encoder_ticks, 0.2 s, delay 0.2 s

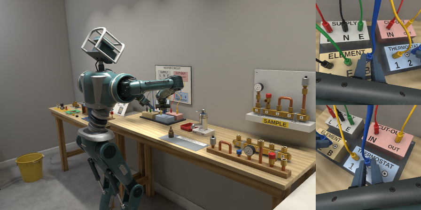R joints 95 34 -116 107 -135 35 61, 532 -45 98, 55 43 -72, 63 -78 1, 12. L joints 99 37 -122 113 -146 46 86, 532 99 97, 66 -26 -71, -36 -93 0, 12. Torso joints 431. Base. Camera -837 -1508 594, 65 73 -22, 74 -67 -4
3124,2440,727,3263,508,2450,2745,12,3169,2473,662,3331,386,2567,3022,12,431,0,0,2048

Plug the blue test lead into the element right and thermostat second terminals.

3125,2439,727,3263,510,2450,2744,0,3170,2473,661,3331,386,2567,3021,0,431,0,0,2048
